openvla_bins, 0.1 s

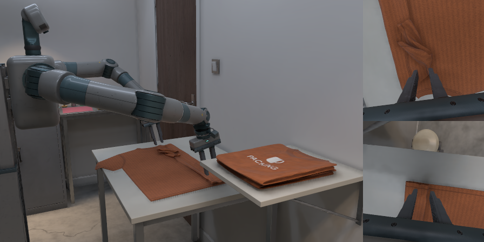R 131 221 1432, 21 93 30, -89 31 -34, 35. L -136 122 1894, 23 92 31, -88 33 -33, 30. Base. Camera 1411, -1 -97 -23

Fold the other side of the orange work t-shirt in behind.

118 125 123 126 127 131 69 134 125 124 127 127 130 59 128 128 128
